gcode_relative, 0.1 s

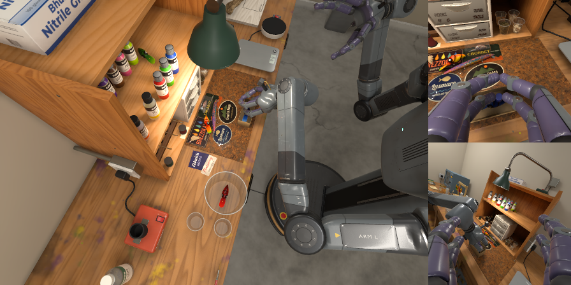R 439 -289 337, 77 64 -7, 60 -68 42, 151, tips 22 -87 176, 22 87 176, -22 87 176, -22 -87 176. L 638 -120 47, 65 -16 -74, -23 -97 0, 0, tips 22 8 175, 22 -9 175, -22 -17 176, -22 15 176. Camera 628 425 811, 10 -39 -92, -95 -31 3

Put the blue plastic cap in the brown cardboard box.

T2 G91 G1 X0.0 Y0.0 Z0.0 A0.0 B0.0 C0.0 S0.5
T2 M100 (thumb) 0.0 4.1 0.9
T2 M100 (index) 0.0 -3.9 1.6
T2 M100 (middle) 0.0 -3.2 0.7
T2 M100 (ring) 0.0 2.9 0.8
